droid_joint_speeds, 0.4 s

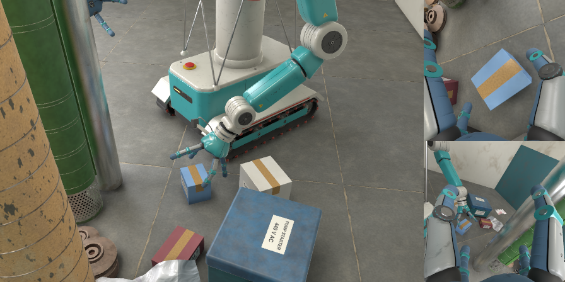R joints 24 26 -4 107 108 -75 26, 422 -121 460, -3 100 -7, 97 1 -24, 126, tips 0 -73 123, 72 0 123, 0 72 123, -72 0 123. L joints 4 17 -16 84 10 -22 89, 366 265 94, 56 -18 -81, -31 -95 -1, 117, tips 0 65 123, 96 0 108, 0 -65 123, -96 0 108. Torso joints 25. Camera 824 950 840, -47 -63 -61, -80 60 0

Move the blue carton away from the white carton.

[0.00, 0.00, 0.00, 0.00, 0.00, 0.00, 0.00, 0.00, 0.000, 0.000, 0.000, 0.000, 0.000, 0.000, 0.000, 0.000, 0.000, 0.000, 0.000, 0.000, 0.04, -0.01, -0.01, -0.10, 0.01, 0.05, -0.01, 0.17, 0.000, -0.014, 0.001, 0.000, 0.000, 0.000, 0.000, 0.014, 0.000, 0.000, 0.000, 0.000, 0.000]
